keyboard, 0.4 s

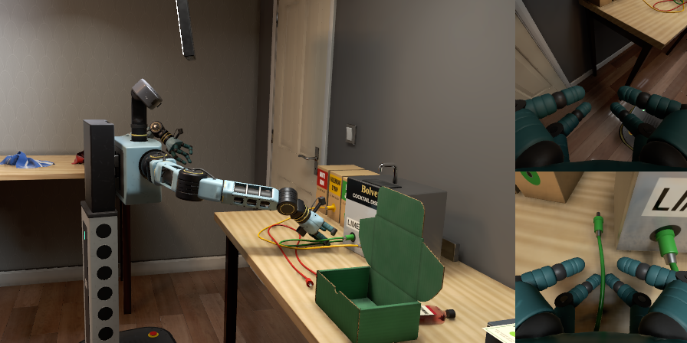R 255 519 1604, 67 64 37, 48 0 -88, 33, tips 19 -25 109, 19 25 109, -19 12 131, -19 -7 130. L -317 393 2363, 74 57 -36, -44 0 -90, 34, tips 19 25 110, 19 -25 109, -19 -21 131, -19 21 131. Base. Camera 546, 1 18 98, 100 -4 0

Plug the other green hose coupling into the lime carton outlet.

R> a28 w11 L> x1
